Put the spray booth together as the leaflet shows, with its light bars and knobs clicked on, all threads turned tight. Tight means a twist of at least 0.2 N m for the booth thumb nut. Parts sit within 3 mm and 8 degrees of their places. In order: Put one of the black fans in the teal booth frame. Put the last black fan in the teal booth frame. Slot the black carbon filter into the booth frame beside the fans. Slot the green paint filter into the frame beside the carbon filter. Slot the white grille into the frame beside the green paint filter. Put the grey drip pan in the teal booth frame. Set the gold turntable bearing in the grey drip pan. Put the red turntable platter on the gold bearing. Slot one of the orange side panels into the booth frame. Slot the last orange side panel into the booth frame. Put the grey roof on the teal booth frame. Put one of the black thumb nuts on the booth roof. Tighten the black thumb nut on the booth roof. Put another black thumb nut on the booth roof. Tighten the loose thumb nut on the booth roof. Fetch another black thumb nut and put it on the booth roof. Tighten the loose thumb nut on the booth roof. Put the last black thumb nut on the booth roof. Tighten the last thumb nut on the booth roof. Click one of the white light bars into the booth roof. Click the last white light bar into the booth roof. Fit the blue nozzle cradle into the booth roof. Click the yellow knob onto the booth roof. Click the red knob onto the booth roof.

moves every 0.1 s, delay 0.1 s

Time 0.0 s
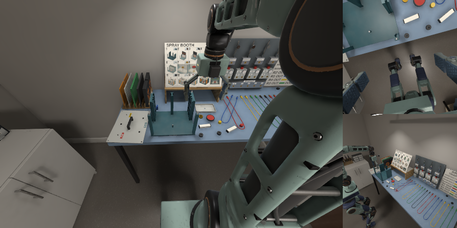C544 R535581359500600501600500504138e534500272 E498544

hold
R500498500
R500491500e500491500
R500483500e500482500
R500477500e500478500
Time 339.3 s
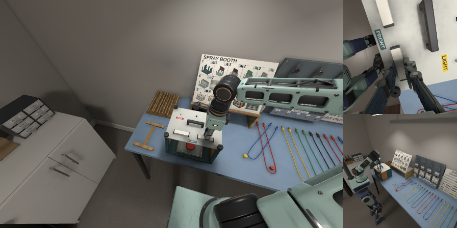C548 R541627329499600501525500597019e607533273 E515549

hold
hold
R500504500
R500507500
R500509500
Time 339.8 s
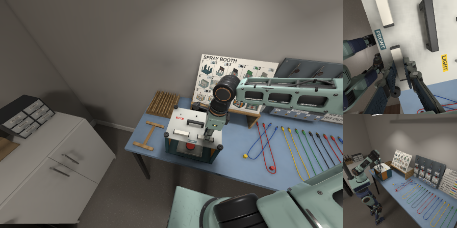C548 R541627329499600501525499597019e607533274 E515549

R500511500
hold
hold
R500507500
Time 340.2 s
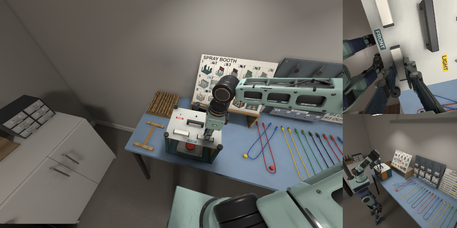C548 R541627329500600501525499597019e607533275 E515549

R500503500
R500500500e504504499
R500498500
R500497500
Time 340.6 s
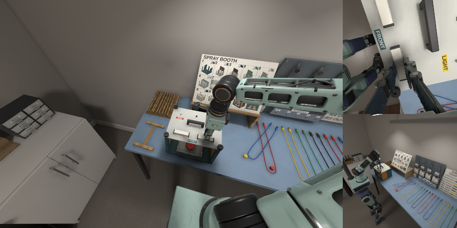C548 R542627328500600501525499597019e607533274 E515549

hold
hold
R500497500500500501512
hold
hold
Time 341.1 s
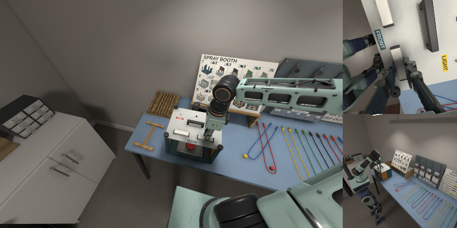C548 R541627329499600501525500597023e607534274 E515549

hold
hold
hold
R498478504500497501513
R495457511500493501500
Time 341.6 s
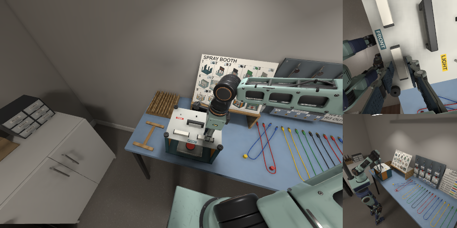C548 R541627329499600501525500597031e608534273 E515549

R489459524500484502500
R483472538500474504500e496515537
R480486548499468505500e494524551
R479496550499466505500e488527556
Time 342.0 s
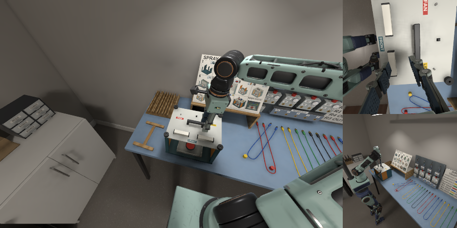C548 R537611339495600500502500600044e606535280 E515549

R477500551499465504500e482529556
R477502552499465504500e475529555
R477502552499465504500e468527552
R478502551498465504500e460525549
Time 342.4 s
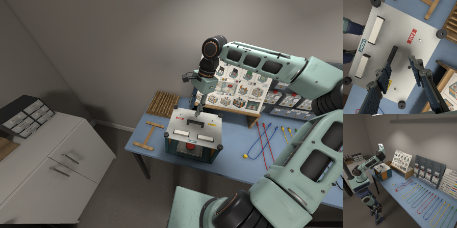C548 R527609361489599493451501587044e598548304 E515549

R478502551498465504500
R478505550497466503500e440513541
R479514547497468502500e433510535
R481525542498471501500e434515528
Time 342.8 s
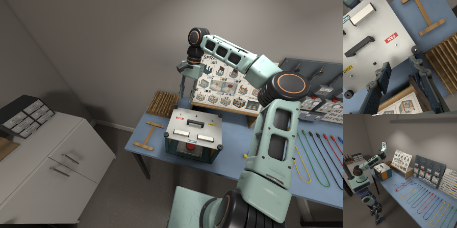C548 R518610383489598481414500551044e576557325 E515549

R487538529500480501500
R493549515501490500500
R499554506502496499500
R500556502501498500500
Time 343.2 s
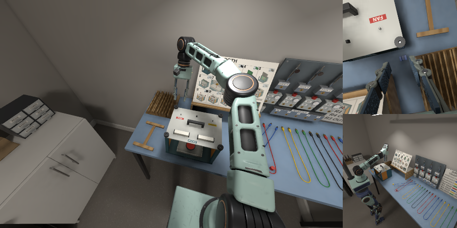C548 R512626395494597475403500523044e556566334 E515549

R500554501e510527502
R500551500e508526502
R500547500e505522501
R500539500e503520501
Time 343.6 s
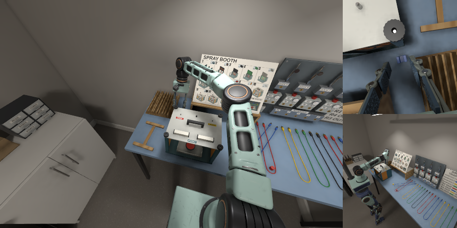C548 R512649396495597476402500521044e559577336 E515549

R500523500
hold
hold
hold
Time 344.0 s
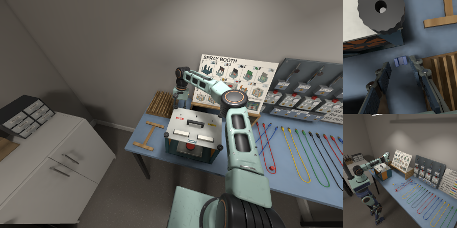C548 R512660396495597476402500521044e559583336 E515549

hold
R500514500500502500500
R499527500
R499531500500501500500
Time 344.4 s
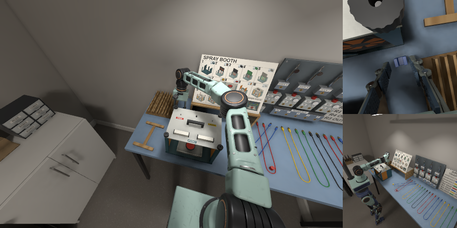C548 R512664396494597476403500523044e559583337 E515549

R500524500
R500514499
R500504500
hold
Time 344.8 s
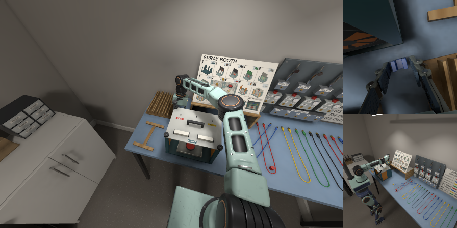C548 R512673396494597476403500523044e559589337 E515549

hold
R500500500500501500460
R500500500500501500460
R500500500500500500460
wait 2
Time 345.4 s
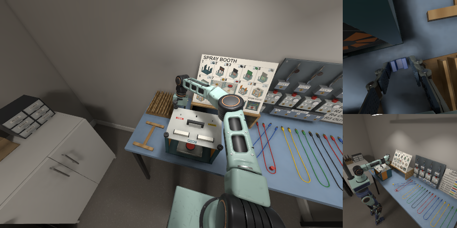C548 R512673396494597476403500524044e559588337 E515549

hold
R500500500500500500460
hold
hold
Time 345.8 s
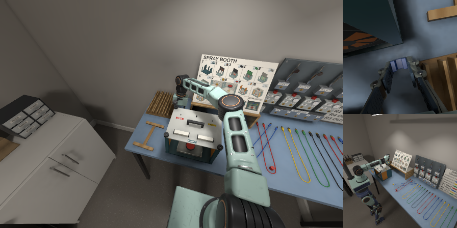C548 R512673396494597476403500524031e559588337 E515549

hold
R500488500
R500467500
R500452500e504478498
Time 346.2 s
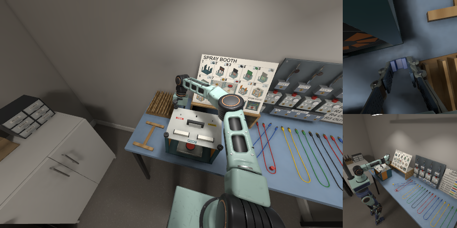C549 R512671395494597476403500524031e559587337 E515549

R500448500
R500450500
R500450500
R500450499
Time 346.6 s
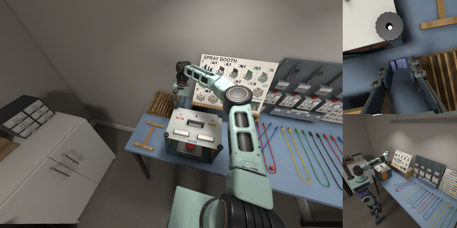C548 R512649396494597477403500524031e560576336 E515549

R501450499e494479497
R504451495e500480495
R511454488
R518462478
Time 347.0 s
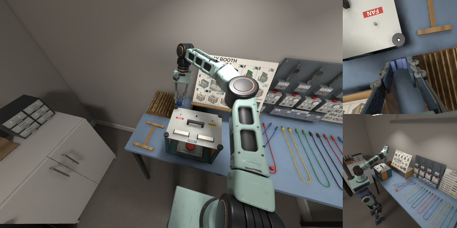C548 R513627395494597477403500524031e559566334 E515549

R525471469500501500500e537468477
R530481465
R532487462
R531492462498501500500
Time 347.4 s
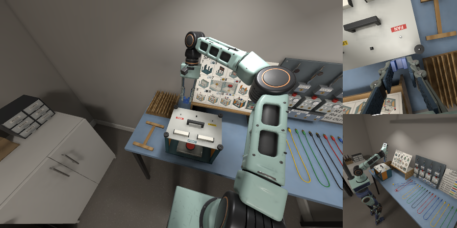C548 R523614383494597478403500525031e574553324 E515549

R530498463
R523510471
R511523487e518510492
R503525498
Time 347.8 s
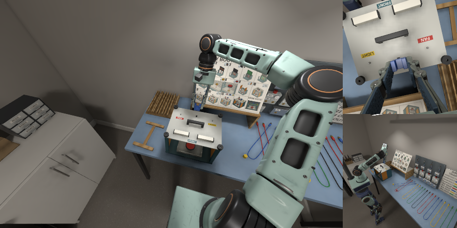C548 R535613368494597478403500525031e590547312 E515549

R500514501
hold
hold
hold
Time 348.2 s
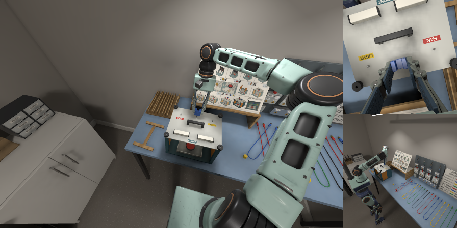C548 R536620367494597476403501525031e592551312 E515549

hold
R500503501
R500507502
R500508502
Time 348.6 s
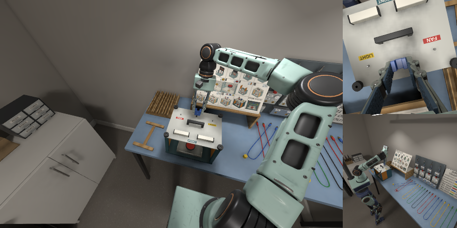C548 R536620367494597477403501525031e592551312 E515549

R500507501
R499507500
R499507500
R500507500
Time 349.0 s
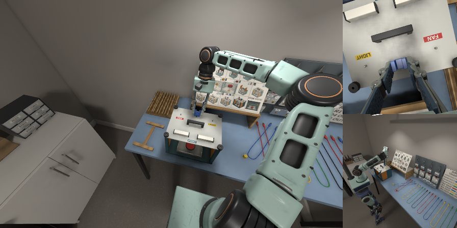C548 R536624368494597477403500525031e592552313 E515549

R500507500
hold
hold
R500499500
R500491500
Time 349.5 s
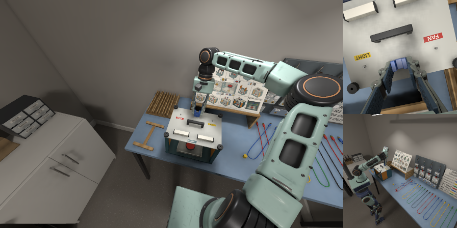C548 R536624368494597476403500525031e592552314 E515549

R500484499
R500484499
R500493500
R500502501
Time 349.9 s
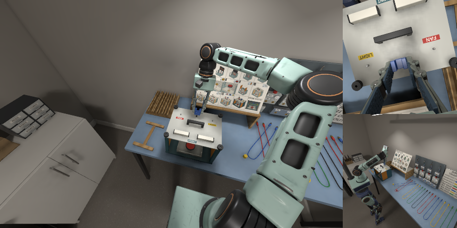C548 R536619367494597477403500525031e591549312 E515549

hold
R500501500
hold
hold
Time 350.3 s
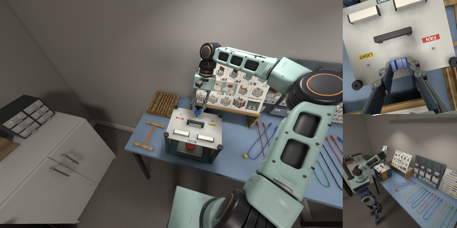C548 R536620367494597476403500525031e591550312 E515549

hold
R500504500
R500508500
R500508500
R500507500e503507501
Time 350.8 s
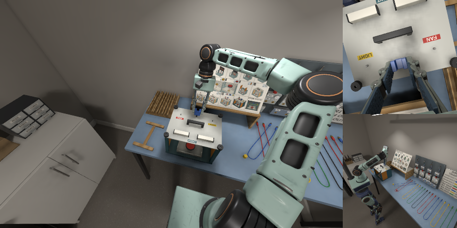C548 R536621367494597477403500525031e591550312 E515549

R500507500
R501507500
R500506500
R500506500
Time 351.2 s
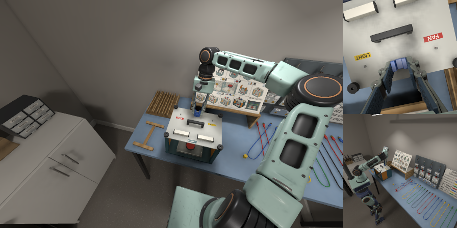C548 R536624367494597477403500525031e592552313 E515549

R500507500
hold
hold
R500499500
R500491500
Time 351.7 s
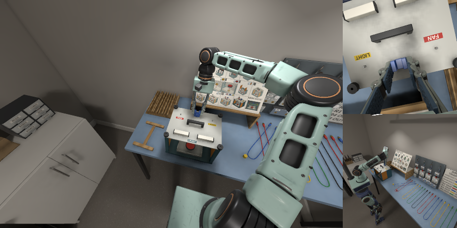C548 R536624368494597476403500525031e592553313 E515549

R500484499
R500484499
R500493500
R500502500
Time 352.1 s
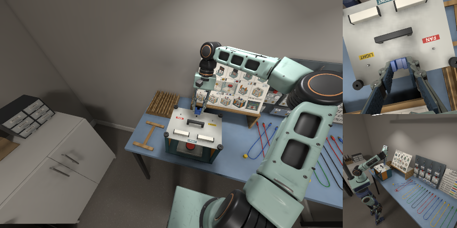C548 R536618367494597477403500525031e591550312 E515549

hold
hold
hold
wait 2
R500504501500499500500
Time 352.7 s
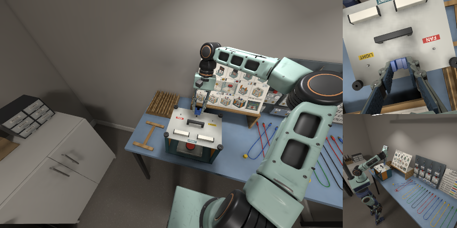C548 R536619367494597477403500525031e591550312 E515549

R499508502
R499509502
R500507501
R500506500
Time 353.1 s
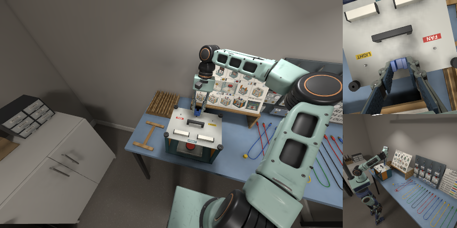C548 R536622368495597476403501525031e591551313 E515549

R500507500
R500507500
R500506500
hold
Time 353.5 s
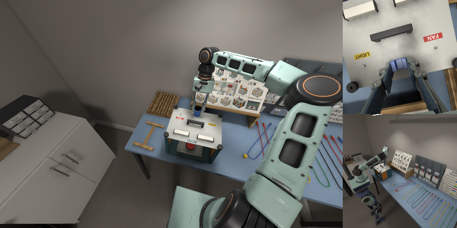C548 R536624368494597477403500525031e591552313 E515549

hold
R500498499
R500490499e502499498
R500484499e501496497
R500485500
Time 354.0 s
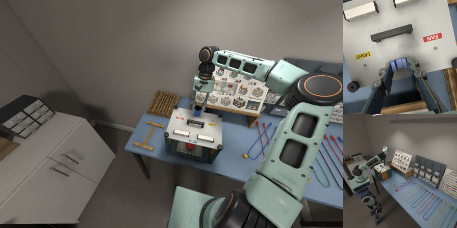C549 R536622368495597477403500525031e592551313 E515549

R500493500
R500501500
R500503500
R500502500
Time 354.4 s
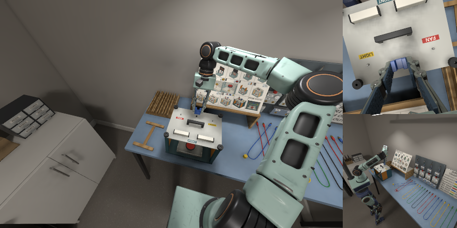C548 R536619368495597477403500525031e591550312 E515549

hold
hold
hold
R500504500
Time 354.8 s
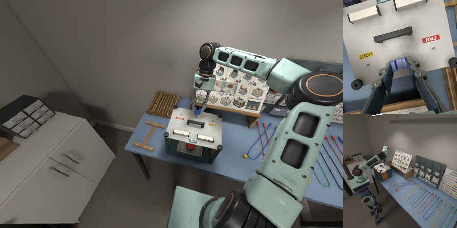C548 R536620368495597477403500525031e591550312 E515549

R500508499
R500508499
R500507500
R500507500
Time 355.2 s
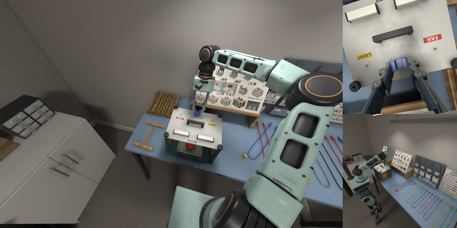C548 R536622367495597477403501525031e592551313 E515549

R500507500
R500507500
R500506500
hold
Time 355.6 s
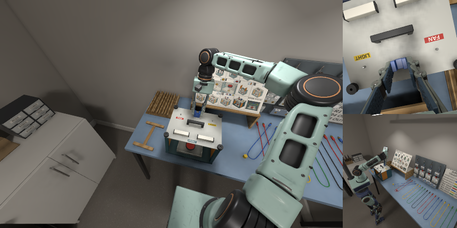C548 R536625367495597476403501525031e592552313 E515549

hold
hold
R500500501500500500512
hold
hold
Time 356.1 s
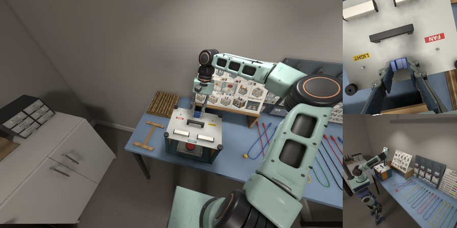C548 R536626367494597476403500525031e592553313 E515549

hold
hold
hold
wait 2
R500479491
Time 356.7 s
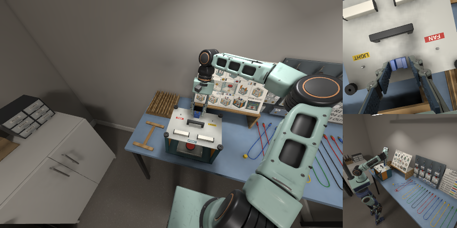C548 R536626367494597476403500525043e592553313 E515549

R501459483e505479483
R506452476501504500500e509475475
R512460474501509500500e514476468
R525478472502517499500e522479458
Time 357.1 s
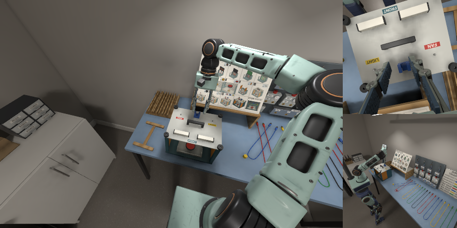C548 R537612361494597478404500527043e594545306 E515549

R536496470503524499500e528484448
R541510472503527499500e528489446
R542517475502528498500e523492448
R542520476502529497500e517493450
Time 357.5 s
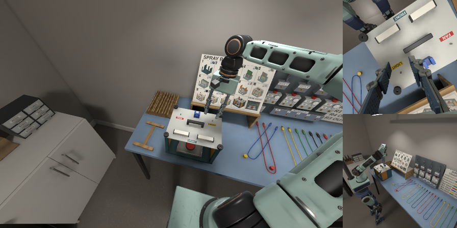C548 R551608349489598485417499556043e605537285 E515549

R541521476502528497500e512494451
R541520476502528496500e507493452
R542520476502528496500
R542520476501528496500
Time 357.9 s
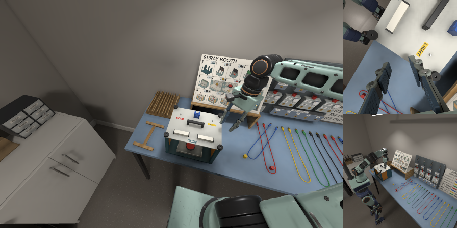C548 R569617338489599494449500586043e611535263 E515549

R542520476501528496500
R542521476500529495500
R541522476500528495500e494493475
R539527481500525495500e498498484
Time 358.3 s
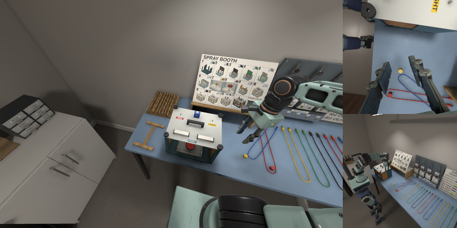C548 R588626328494600500491500600043e610531246 E515549

R537533485499522496500e502503494
R529539494499515497500e508510507
R522544502500509498500e514517515
R515543507500504499500e515520519
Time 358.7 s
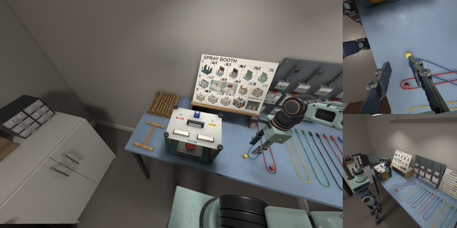C548 R604641321499600500523500597043e611533242 E515549

R510538509e514521519
R507536510e513521519
R507533509e511519517
R504520506e506512510
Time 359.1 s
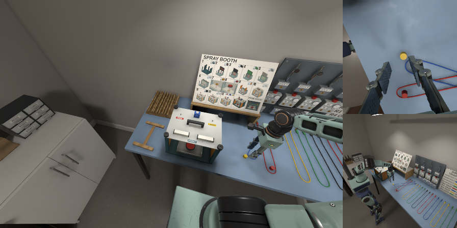C548 R609659325499600500527501596043e618543250 E515549

R501507502e502504503
Re500499499
hold
hold
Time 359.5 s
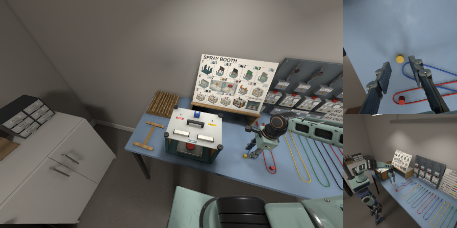C548 R610664326500600500527500596043e620546253 E515549

R501510500500500500494
R501520500
R501523500
R500519500e505512505
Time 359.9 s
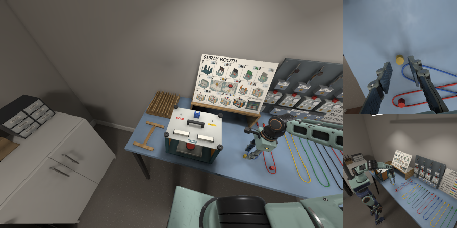C548 R610668326500600500527500596037e621548255 E515549

R500511500e504508502
Re501502501
hold
hold
